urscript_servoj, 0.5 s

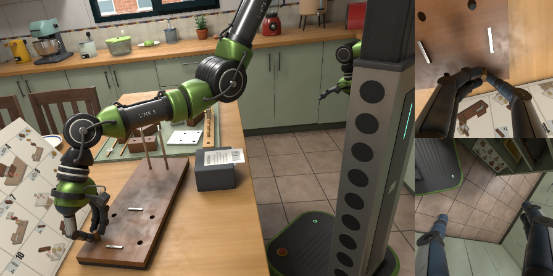R joints 3 -53 126 0 -88 0, 151 -223 856, 42 -2 -91, 91 -4 42, 126, tips 0 -75 146, 12 74 147, -12 74 147. L joints 80 29 63 -23 -61 -139, 150 828 916, 2 -3 -100, -42 91 -4, 5, tips 0 12 146, 12 -11 147, -12 -9 146. Torso joints 737. Base. Camera -422 892 1386, 71 -52 -47, -63 -76 -11
servoj([0.0507, -0.9208, 2.2001, -0.0001, -1.5441, -0.0017]) # right
rq_move(0) # right
set_thumb([0.000, -0.075, 0.146]) # right
set_index([0.012, 0.074, 0.147]) # right
set_middle([-0.012, 0.074, 0.147]) # right
servoj([1.3995, 0.5035, 1.1008, -0.4057, -1.0721, -2.4322]) # left
rq_move(244) # left
set_thumb([0.000, 0.012, 0.146]) # left
set_index([0.012, -0.011, 0.147]) # left
set_middle([-0.012, -0.009, 0.146]) # left
set_torso([0.737])
set_base([0.000, 0.000, 0.0000])

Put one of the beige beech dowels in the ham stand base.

servoj([0.0458, -0.9208, 2.2002, 0.0007, -1.5439, 0.0033]) # right
servoj([1.3997, 0.5061, 1.0751, -0.4108, -1.0493, -2.4210]) # left
rq_move(249) # left
set_thumb([0.000, 0.011, 0.145]) # left
set_index([0.012, -0.009, 0.146]) # left
set_base([0.000, 0.000, -0.0004])
